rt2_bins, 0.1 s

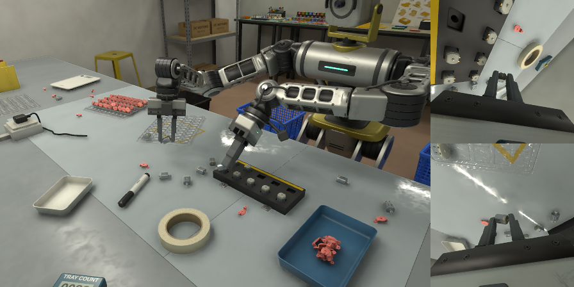R 563 -311 69, 21 9 -97, -76 65 -10, 27. L 561 -63 79, 67 -10 -74, 73 27 62, 18. Base. Camera 1046 352 486, -64 -60 -48, -68 73 -2

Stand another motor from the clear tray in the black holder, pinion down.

0 134 149 128 125 125 140 255 121 133 129 159 125 98 254 128 128 128
